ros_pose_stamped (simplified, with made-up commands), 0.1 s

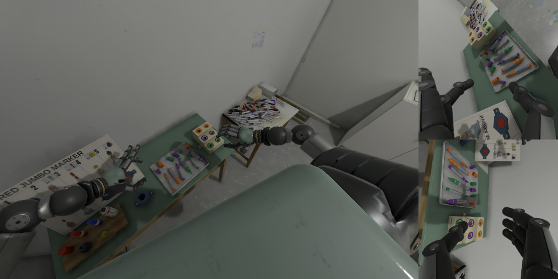R 438 -261 263, 61 64 -46, 41 24 88, 64, tips 0 -47 145, 23 34 147, 0 34 147, -23 34 147. L 454 129 249, 41 -63 -65, -74 19 -65, 64, tips 0 48 145, 23 -100 131, 0 -34 147, -23 -100 131. Base. Camera 117 -32 807, 52 -25 -82, -43 -90 0
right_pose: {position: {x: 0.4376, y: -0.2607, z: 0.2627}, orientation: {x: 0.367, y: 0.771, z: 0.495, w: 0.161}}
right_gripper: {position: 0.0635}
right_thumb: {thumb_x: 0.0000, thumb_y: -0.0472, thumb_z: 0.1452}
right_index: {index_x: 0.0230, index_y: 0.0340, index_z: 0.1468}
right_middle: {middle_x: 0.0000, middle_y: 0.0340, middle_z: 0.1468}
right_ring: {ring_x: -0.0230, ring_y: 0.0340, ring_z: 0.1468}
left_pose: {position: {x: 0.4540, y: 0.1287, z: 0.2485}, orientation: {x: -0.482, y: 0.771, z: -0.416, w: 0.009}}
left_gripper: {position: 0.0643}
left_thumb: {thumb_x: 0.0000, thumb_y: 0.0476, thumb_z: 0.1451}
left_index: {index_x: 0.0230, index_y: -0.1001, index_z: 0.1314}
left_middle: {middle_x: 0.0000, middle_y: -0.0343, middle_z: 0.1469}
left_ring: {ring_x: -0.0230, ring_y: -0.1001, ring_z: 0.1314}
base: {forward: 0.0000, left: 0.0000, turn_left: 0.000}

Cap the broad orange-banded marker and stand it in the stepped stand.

right_pose: {position: {x: 0.4433, y: -0.2380, z: 0.2394}, orientation: {x: 0.302, y: 0.814, z: 0.449, w: 0.209}}
right_gripper: {position: 0.0440}
right_thumb: {thumb_x: 0.0000, thumb_y: -0.0372, thumb_z: 0.1452}
right_index: {index_x: 0.0230, index_y: 0.0220, index_z: 0.1468}
right_middle: {middle_x: 0.0000, middle_y: 0.0220, middle_z: 0.1468}
right_ring: {ring_x: -0.0230, ring_y: 0.0220, ring_z: 0.1468}
left_pose: {position: {x: 0.4676, y: 0.1185, z: 0.2271}, orientation: {x: -0.444, y: 0.816, z: -0.369, w: 0.034}}
left_gripper: {position: 0.0457}
left_thumb: {thumb_x: 0.0000, thumb_y: 0.0386, thumb_z: 0.1451}
left_index: {index_x: 0.0230, index_y: -0.1034, index_z: 0.1283}
left_middle: {middle_x: 0.0000, middle_y: -0.0223, middle_z: 0.1469}
left_ring: {ring_x: -0.0230, ring_y: -0.1034, ring_z: 0.1283}
base: {forward: 0.0001, left: -0.0001, turn_left: 0.000}
